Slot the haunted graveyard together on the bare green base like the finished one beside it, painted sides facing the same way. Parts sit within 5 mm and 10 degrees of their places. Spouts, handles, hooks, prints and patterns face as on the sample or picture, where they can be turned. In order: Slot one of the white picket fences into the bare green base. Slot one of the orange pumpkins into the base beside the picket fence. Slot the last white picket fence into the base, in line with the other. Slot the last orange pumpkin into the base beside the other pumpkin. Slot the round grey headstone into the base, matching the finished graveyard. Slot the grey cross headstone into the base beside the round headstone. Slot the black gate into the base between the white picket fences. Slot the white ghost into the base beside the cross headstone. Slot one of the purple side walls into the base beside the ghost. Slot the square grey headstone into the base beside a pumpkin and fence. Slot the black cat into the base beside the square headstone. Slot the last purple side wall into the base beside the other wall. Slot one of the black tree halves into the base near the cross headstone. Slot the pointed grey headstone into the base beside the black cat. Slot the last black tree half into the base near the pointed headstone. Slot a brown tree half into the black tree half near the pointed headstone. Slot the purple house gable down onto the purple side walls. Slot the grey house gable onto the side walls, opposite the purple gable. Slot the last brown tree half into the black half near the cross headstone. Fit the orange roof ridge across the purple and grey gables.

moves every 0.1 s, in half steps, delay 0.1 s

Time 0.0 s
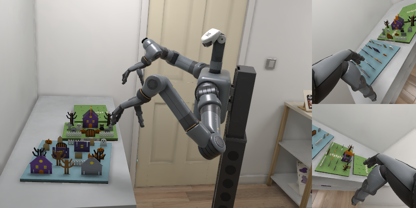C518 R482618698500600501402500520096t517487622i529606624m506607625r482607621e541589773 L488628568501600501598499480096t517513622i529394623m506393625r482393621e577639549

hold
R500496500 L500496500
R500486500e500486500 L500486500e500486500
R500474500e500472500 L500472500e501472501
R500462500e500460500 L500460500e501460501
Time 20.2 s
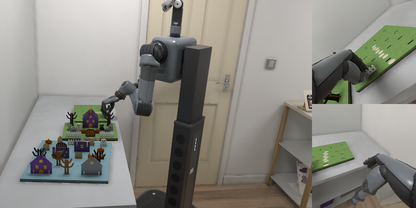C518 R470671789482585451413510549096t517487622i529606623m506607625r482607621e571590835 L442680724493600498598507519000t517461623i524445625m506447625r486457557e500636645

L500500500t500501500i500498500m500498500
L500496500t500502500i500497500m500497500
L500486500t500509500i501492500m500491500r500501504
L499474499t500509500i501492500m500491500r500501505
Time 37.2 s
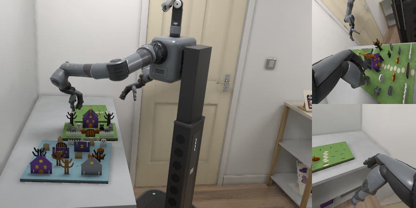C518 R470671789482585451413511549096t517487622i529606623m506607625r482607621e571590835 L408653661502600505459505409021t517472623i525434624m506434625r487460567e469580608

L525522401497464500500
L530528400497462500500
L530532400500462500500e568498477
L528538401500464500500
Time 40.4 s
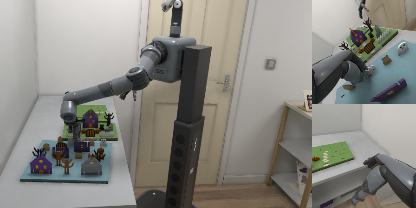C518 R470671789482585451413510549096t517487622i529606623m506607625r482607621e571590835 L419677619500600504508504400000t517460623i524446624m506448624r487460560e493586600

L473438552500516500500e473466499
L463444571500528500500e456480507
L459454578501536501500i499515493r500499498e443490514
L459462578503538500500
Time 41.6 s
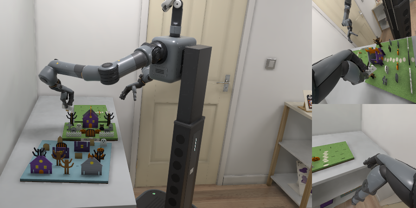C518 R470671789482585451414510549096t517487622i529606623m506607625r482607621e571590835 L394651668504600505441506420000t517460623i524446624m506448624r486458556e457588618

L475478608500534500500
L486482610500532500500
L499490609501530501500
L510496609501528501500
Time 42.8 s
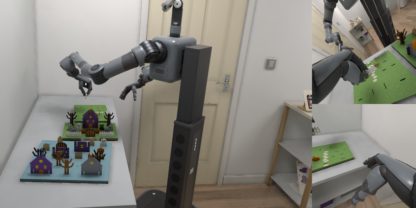C518 R470671789482585451413510549096t517487622i529606623m506607625r482607621e571590835 L407653734507600502406507468000t517460623i524446624m506448624r486458556e437601662

L564530586500512500500
L564532583500510500500
L561540581501508499500
L555548575503506500500
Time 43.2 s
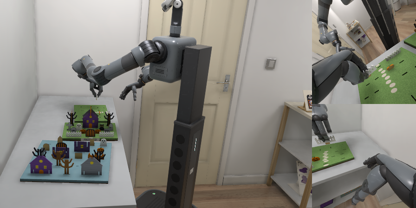C518 R470671789482585451413510549096t517487622i529606623m506607625r482607621e571590835 L421660753508600502403508476000t517460623i524446624m506448624r486458556e439605675

L545556559
L533560544500502500500
L517548523
L506532508
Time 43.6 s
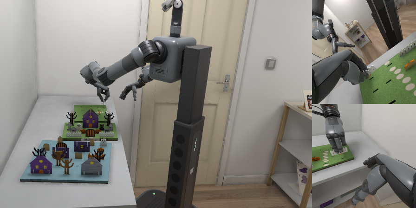C518 R470671789482585451413510549096t517487622i529606623m506607625r482607621e571590835 L429671764508600502403508478000t517460623i524446624m506448624r486458556e444609687

L500518500
hold
hold
hold
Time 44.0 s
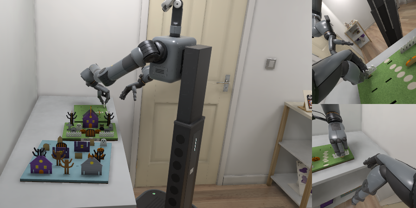C518 R470671789482585451413510549096t517487622i529606623m506607625r482607621e571590835 L430676765508600502403508479000t517460623i524446624m506448624r486458556e445610690

hold
Le510512501
Le524526507
Lm500514491r500499500e534532514
Le537530517
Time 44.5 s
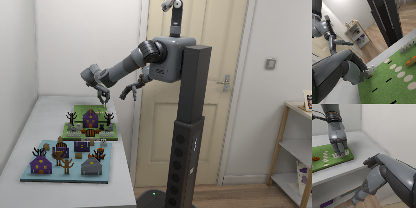C518 R470671789483585451413511549096t517487622i529606623m506607625r482607621e571590835 L430675765508600502403508479000t517460623i524446624m506448624r486458556e447612690

Le538526521
Le535520521
L501500499
hold
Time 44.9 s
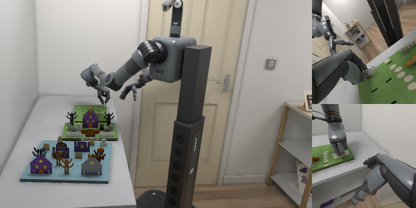C518 R470671789482585451413510549096t517487622i529606623m506607625r482607621e571590835 L430675766508600502403508479000t517460623i524446624m506448624r486457556e455618695

hold
hold
L501504501499502501500
L501508501499506504500
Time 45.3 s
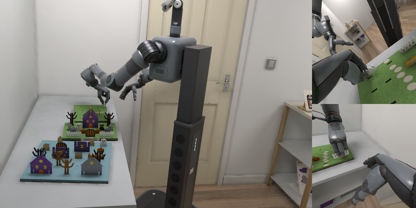C518 R470671789482585451413510549096t517487622i529606623m506607625r482607621e571590835 L430675765508600502403508479000t517460623i524446624m506448624r486457556e455618695

L501508501499506504500e492492503
L501508501e489490497
L500508500e489492497
L500510500e492496497
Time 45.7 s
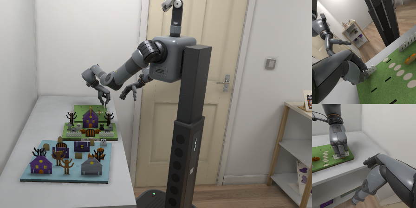C518 R470671789482585451413510549096t517487622i529606623m506607625r482607621e571590835 L431677766506600501402506482000t517460623i524446624m506448624r486457556e454617695

L500510500e493496499
L499512499e493494499
L500514500e496496501
L499514499
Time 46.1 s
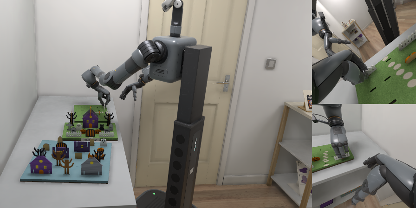C518 R470671789482585451413510549096t517487622i529606623m506607625r482607621e571590835 L431679766506600501402506482000t517460623i524446624m506448624r486457556e452616695

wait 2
Lt504478491i499513495m500512494
L500504500t501491497i500505498m500505498
Lt500501500i500499500m500499500
L499502499
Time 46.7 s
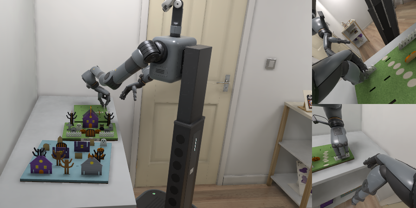C518 R470671789482585451413510549096t517487622i529606623m506607625r482607621e571590835 L431680766506600501402506482000t517461623i524446625m506448624r486457556e452616695

Lt500501500i500498500m500498500
L500498500t500502500i500498500m500498500
L500488500t500504500i500496500m500495500
L500474497t500510500i501491500m500490500r500501504
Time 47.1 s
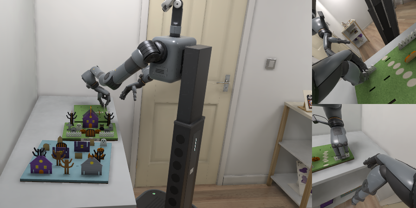C518 R470671789482585451413510549096t517487622i529606623m506607625r482607621e571590835 L430680766506600501402506482003t517463623i524443625m506445624r486457556e452616695

L496456487t500508500r500501505
L490442473500496500500m500494500r500501505e483500458
L483442449500486500500r500501505e474498426
L473452425501476499500r500501505e472494398
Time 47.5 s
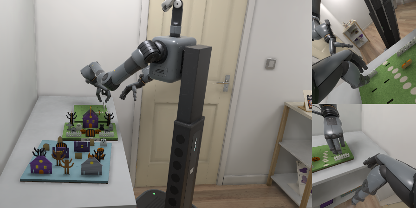C518 R470671789482585451413510549096t517487622i529606623m506607625r482607621e571590835 L429671763506600501402506481020t517471623i525435625m506436624r487458561e450616689

L470464414500468497500r500501504e486498393
L470472414499464499500
L472478415500464500500
L470482414500464500500
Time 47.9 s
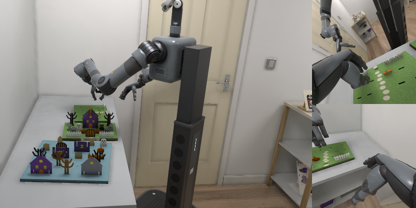C518 R470671788483585451413511549096t517487622i529606623m506607625r482607621e571590835 L423662743505600502410506456021t517472623i525434625m506435624r487459566e448616667

L469484412500464500500
L467486408500464500500
L466486404500462500500
L466486401499464499500
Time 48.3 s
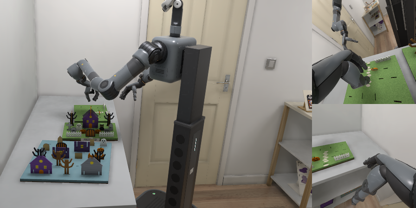C518 R470671789482585451413510549096t517487622i529606623m506607625r482607621e571590835 L416658724504600504426506433021t517472623i525434625m506435624r487459566e453616648

L469486398499466499500
L474488398500466500500
L481490397500466500500
L490492394500468500500
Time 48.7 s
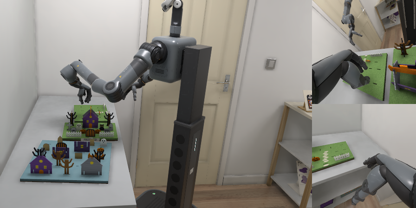C518 R470671789482585451413511549096t517487622i529606623m506607625r482607621e571590835 L410655702503600505446506416021t517472623i525434625m506435624r487459566e462614632

L497494393499472501500
L506496393497472500500
L517500395499474499500
L524502397499476499500
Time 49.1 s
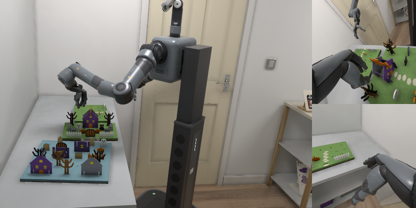C518 R470671789482585451413510549096t517487622i529606623m506607625r482607621e571590835 L410654678502600505466505406021t517472623i525434625m506435624r487459566e475610619

L532506400500476500500
L541508402500478500500
L548510404499480499500
L554512409499482499500
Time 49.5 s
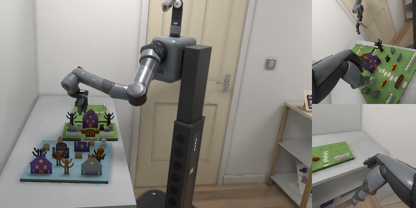C518 R470671789482585451413511549096t517487622i529606623m506607625r482607621e571590835 L418655656501600505483505402021t517472623i525434625m506435624r487459566e493608611

L558514411499482499500
L561514414499484499500e582496497
L561514414499486499500e576502508
L561514414500488500500e569498510
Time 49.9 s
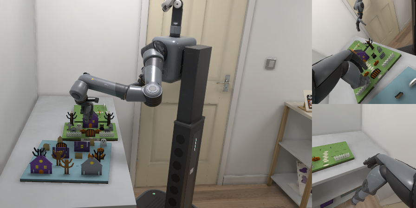C518 R470671789482585451413511549096t517487622i529606623m506607625r482607621e571590835 L431658637500600505496505400021t517472623i525434625m506435624r487459566e511606609

L561516414500490500500
L561520414499490499500
L559526415499492499500
L556536421499494499500
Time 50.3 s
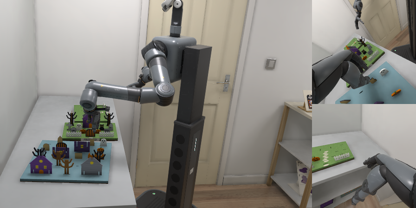C518 R470671789482585451413510549096t517487622i529606623m506607625r482607621e571590835 L444662618500600505505505400021t517472623i525434625m506435624r487459566e525605610

L545546435
L532550453
L517544475
L506530492
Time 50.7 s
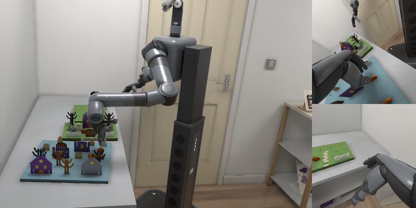C518 R470671789482585451413510549096t517487622i529606623m506607625r482607621e571590835 L454672605500600505507505400021t517472623i525434625m506435624r487459566e529605612

L500514500
hold
hold
L500500500
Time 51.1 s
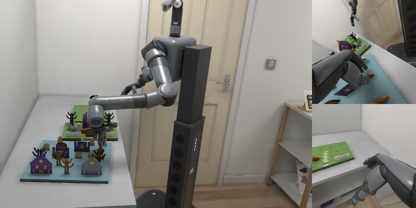C518 R470671789482585451413510549096t517487622i529606623m506607625r482607621e571590835 L454674605500600504507504400021t517472623i525434625m506435624r487459566e529606612

L500502500500498500500t500499500i500503500m500502500
L500512500t500497500i500505500m500504500
L500520500500498500500m500504500
L500524500499498501500t500497501i500505500m500504500
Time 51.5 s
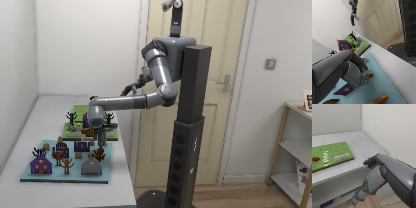C518 R470671789482585451413510549096t517487622i529606623m506607625r482607621e571590835 L454676605500600504508504400016t517470623i525438625m506437624r487459566e529606613

L500526500t500497501i500505500m500504500
L500520500501498501500t500497500i500505500m500504500
L500512500t500495500i499506500m500505500
L500504500500500500500t500495500i499506500m500505500
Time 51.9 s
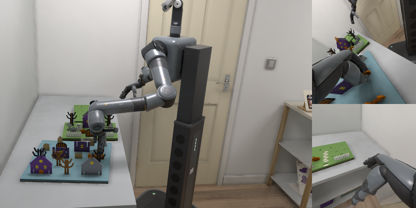C518 R470671789482585451413510549096t517487622i529606623m506607625r482607621e571590835 L454681605499600505509505401007t517467624i524443625m506442624r487459566e528608614

Lt500495500m500505500
Lt500495500i500502499m500504500
Lt500494498i500505498m500502499
Lt502484494i499510496m500506496r500500498
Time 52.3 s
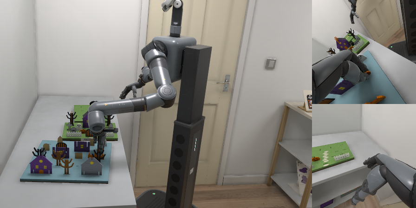C518 R470671789482585451413510549096t517487622i529606623m506607625r482607621e571590835 L454681605499600504509504401000t517463624i524446625m506447625r487459566e528608614

Lt503474488i499516494m500511493r500500497
L500500500t504472486i499517492m500513492
Lt504472487i499518492m500513493r500500497
L500498500r500500497
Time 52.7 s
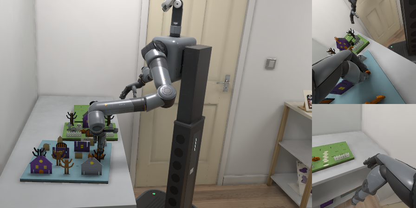C518 R470671789482585451413510549096t517487622i529606623m506607625r482607621e571590835 L454681605499600504509505401000t517461623i524447625m506447624r487459563e528608614

L500488500
L499476501r500500497
L492458508
L479442521500498500500
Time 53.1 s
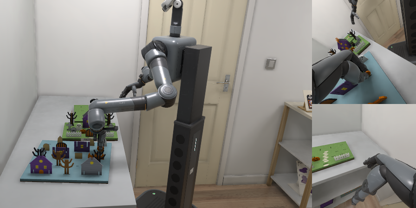C518 R470671789482585451413510549096t517487622i529606623m506607625r482607621e571590835 L453678605499600504509504401000t517461623i524448625m506448624r487459560e528607613

L460436540500490500500r500499498
L445440555500482500500
L432450565500476500500
L429458568501472501500r500499499
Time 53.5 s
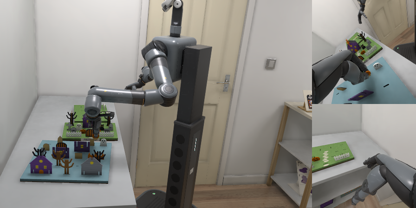C518 R470671789482585451413510549096t517487622i529606623m506607625r482607621e571590835 L444664615499600504518504402000t517461623i524448625m506448624r487458558e528606612

L429462571501470501500
L431466569501470501500
L429468571501470501500
L428470572501470501500
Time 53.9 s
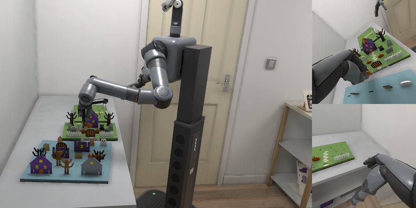C518 R470671789482585451413510549096t517487622i529606623m506607625r482607621e571590835 L428656630498600504539504408000t517461623i524448625m506448624r486458557e523610613

L427468571501470501500
L427468571501470501500
L431472575501470501500
L436474581501468501500
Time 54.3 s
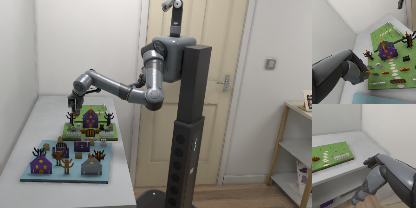C518 R470671789482585451413510549096t517487622i529606623m506607625r482607621e571590835 L412650645497600504559505419000t517461623i524448625m506448624r486458557e513613614

L445476586501468501500
L452482591500468503500
L463488596499468501500
L476494603500468500500
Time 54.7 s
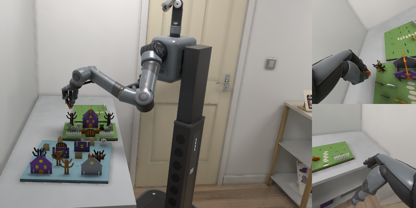C518 R470671789482585451413510549096t517487622i529606623m506607625r482607621e571590835 L400645664496600503576505435000t517461623i524448625m506448624r486458557e502618618

L489504605501468501500
L503510605501468501500
L516514603501468501500
L524518600500468503500
